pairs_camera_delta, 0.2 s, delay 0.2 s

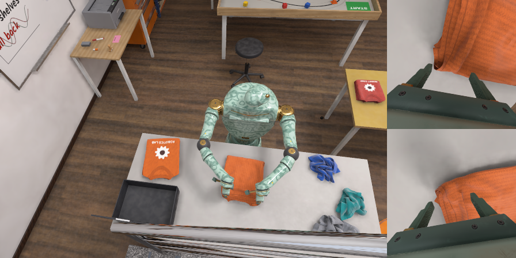R 227 415 1710, 10 46 88, 18 -88 44, 88. L 434 445 1667, 11 44 89, 16 -89 42, 90. Base. Camera 1766, -9 -53 -85

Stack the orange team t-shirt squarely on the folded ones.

R: position x=+5 y=+24 z=+27 rotation rx=+0.7 ry=-0.2 rz=-0.6 | L: position x=-4 y=+29 z=+26 rotation rx=+0.5 ry=+0.1 rz=-0.1 | base forward=+0 left=+0 turn_left=+0.0
